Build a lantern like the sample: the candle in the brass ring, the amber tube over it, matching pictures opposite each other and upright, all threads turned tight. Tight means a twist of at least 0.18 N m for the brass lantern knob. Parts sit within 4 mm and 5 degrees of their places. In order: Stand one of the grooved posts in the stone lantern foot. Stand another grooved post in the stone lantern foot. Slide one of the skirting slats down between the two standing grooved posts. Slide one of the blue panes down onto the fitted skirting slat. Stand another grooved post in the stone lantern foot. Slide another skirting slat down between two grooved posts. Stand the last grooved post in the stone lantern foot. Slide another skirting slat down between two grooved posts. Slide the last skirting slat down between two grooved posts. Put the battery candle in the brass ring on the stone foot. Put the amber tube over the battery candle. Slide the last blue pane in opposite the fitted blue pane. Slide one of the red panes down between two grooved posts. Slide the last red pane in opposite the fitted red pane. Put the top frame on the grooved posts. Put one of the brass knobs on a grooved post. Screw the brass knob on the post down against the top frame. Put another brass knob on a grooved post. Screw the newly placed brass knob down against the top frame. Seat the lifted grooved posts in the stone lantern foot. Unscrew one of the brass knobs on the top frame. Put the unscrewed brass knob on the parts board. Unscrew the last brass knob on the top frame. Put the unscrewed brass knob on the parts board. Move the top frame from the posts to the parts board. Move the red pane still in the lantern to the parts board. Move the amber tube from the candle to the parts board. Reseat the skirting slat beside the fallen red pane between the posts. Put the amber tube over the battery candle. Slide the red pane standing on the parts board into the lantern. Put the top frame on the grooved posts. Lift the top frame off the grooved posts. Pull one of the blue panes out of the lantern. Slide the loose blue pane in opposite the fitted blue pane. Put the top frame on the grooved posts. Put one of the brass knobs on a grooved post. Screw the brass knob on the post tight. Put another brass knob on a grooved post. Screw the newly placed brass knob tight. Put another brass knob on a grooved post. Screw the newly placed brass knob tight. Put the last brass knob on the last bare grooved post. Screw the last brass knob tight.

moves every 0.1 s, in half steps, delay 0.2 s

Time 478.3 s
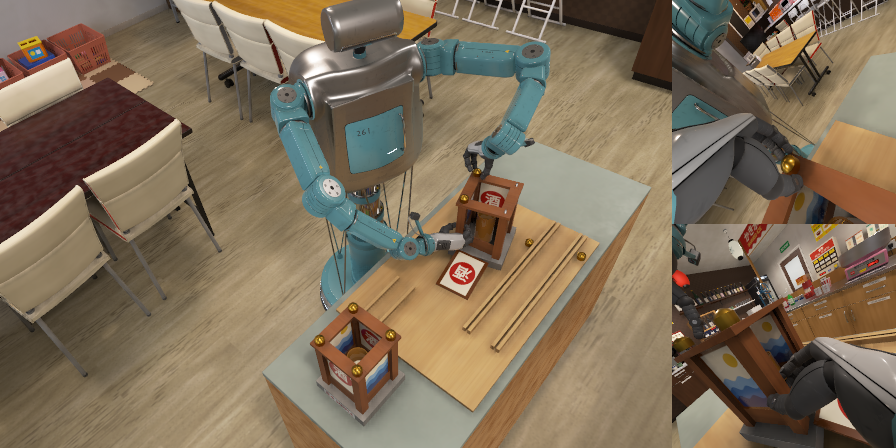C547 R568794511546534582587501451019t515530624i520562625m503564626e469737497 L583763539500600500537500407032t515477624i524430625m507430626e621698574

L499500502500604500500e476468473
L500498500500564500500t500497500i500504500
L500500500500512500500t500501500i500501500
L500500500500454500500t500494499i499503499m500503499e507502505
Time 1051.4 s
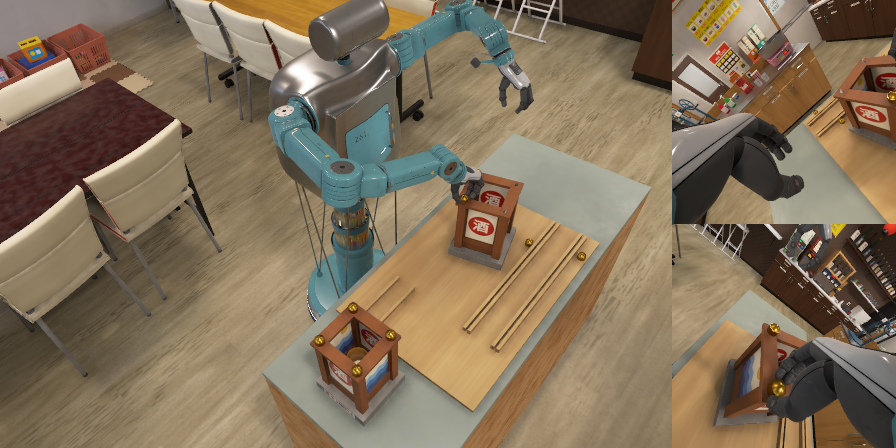C547 R568763512500600499583501555027t515527624i524568625m506569625e484704470 L616738584500600499428500569035t515478624i524428625m506429625e589705673

R499502502500490500500t500502500i500499500m500499500
R500500500498536499500t500509498i500497499m500496499
R498500499498570499500t501516496i499494498m500494498
R497500501500584500500t502517495i499492498m500493497e469476481
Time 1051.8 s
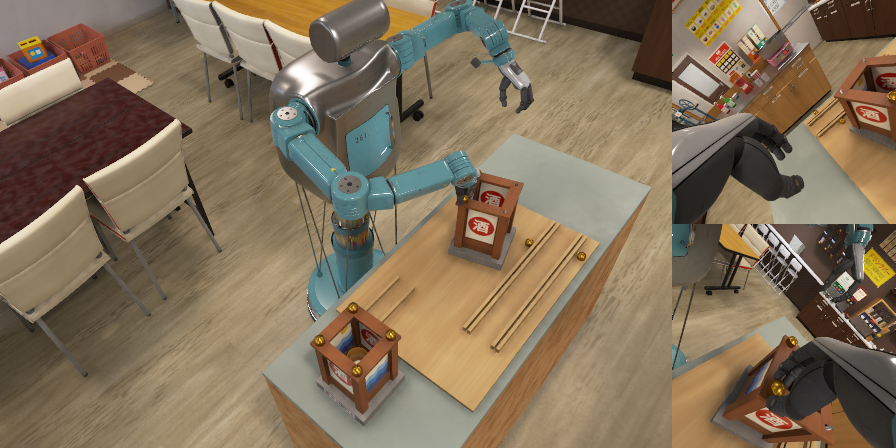C547 R568763513500600500558500581023t515527624i524565625m506565625e488715473 L616738584500600499428500569035t515478624i524428625m506429625e589705673

R499500502502586501500
R499500502500588500500i499491498m500493498e500492500
R499500502500594500500
R502500501501600498500
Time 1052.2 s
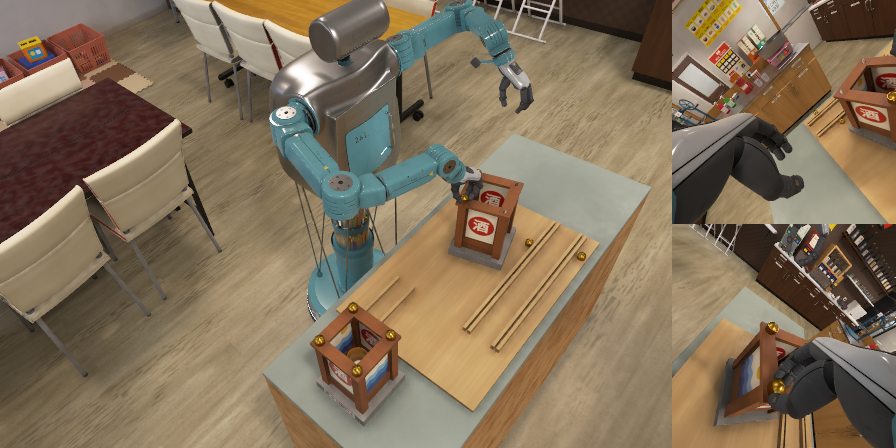C547 R568763513499600499592501538018t514532624i524565625m506564624e483711469 L616738584500600499428500569035t515478624i524428625m506429625e589705673

R502500501501604498500t502513497i498493498m499495498
R502500501500608500500t502511497i498495498e567500543
R502500501500612500500t502509498m500497499
R502500501499614502500t502507498i499496499m500498499
